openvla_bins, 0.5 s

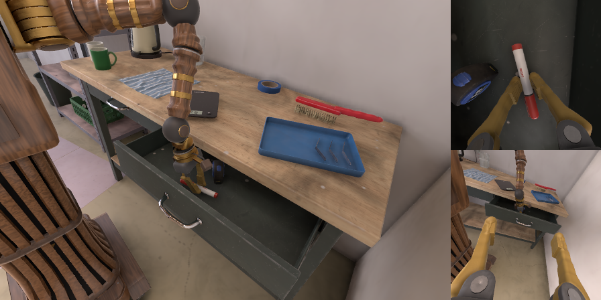R -378 69 160, 58 -20 79, 79 38 -48, 100. L -86 115 689, 22 81 54, -43 58 -69, 15. Camera 546, 8 -78 -61

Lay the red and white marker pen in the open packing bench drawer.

128 128 128 128 128 128 255 128 130 129 127 128 128 23
